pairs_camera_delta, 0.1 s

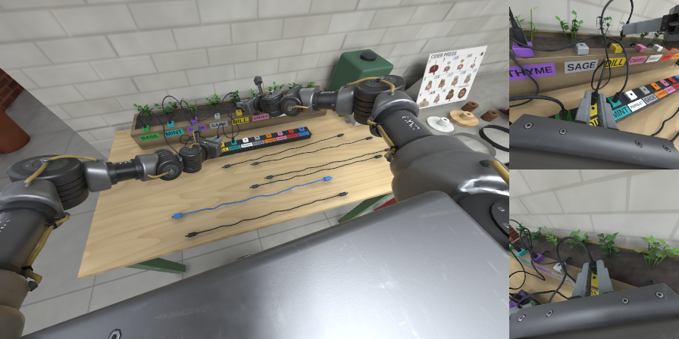R -62 -300 771, -66 -28 69, 68 -61 41, 12. L -164 -135 755, 26 -48 84, 96 24 -16, 12. Base. Camera 631, 0 -56 -83

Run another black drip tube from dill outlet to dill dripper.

R: position x=-3 y=+4 z=+1 rotation rx=+0.0 ry=-0.4 rz=+0.3 grip=-12 | L: position x=+2 y=+2 z=+1 grip=-12 | base forward=+0 left=+0 turn_left=+0.0
